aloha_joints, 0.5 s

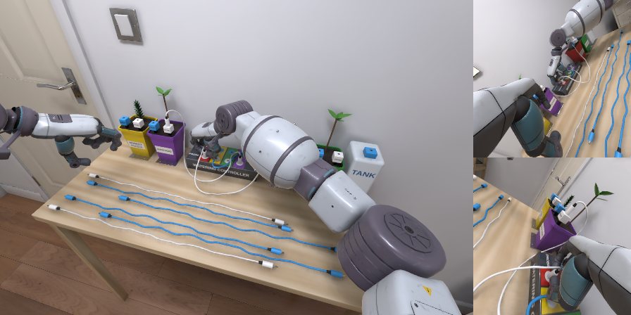R joints 118 6 -78 61 81 -53 -14, 918 230 55, 13 4 -99, 42 90 9, 0, tips 22 45 132, 28 72 134, 9 55 79. L joints 109 87 -63 111 96 -51 -16, 702 456 172, 24 0 -97, -78 59 -20, 36, tips 23 -20 140, 23 -96 142, 9 -55 92. Torso joints 284. Base. Camera 334 -27 578, 74 18 -65, 25 -97 2
[1.897, 1.510, -1.095, 1.932, 1.683, -0.891, -0.278, 0.30, 0.023, -0.020, 0.140, 0.023, -0.096, 0.142, 0.009, -0.055, 0.092, 2.055, 0.102, -1.365, 1.067, 1.414, -0.929, -0.242, 0.00, 0.022, 0.045, 0.132, 0.028, 0.072, 0.134, 0.009, 0.055, 0.079, 0.284, 0.000, 0.000, 0.000]

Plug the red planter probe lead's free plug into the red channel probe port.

[1.899, 1.510, -1.094, 1.933, 1.683, -0.892, -0.278, 0.30, 0.023, -0.020, 0.140, 0.023, -0.096, 0.142, 0.009, -0.054, 0.092, 2.061, 0.106, -1.358, 1.079, 1.408, -0.944, -0.234, 0.00, 0.027, 0.069, 0.120, 0.031, 0.051, 0.122, 0.009, 0.056, 0.078, 0.284, 0.000, 0.000, 0.000]
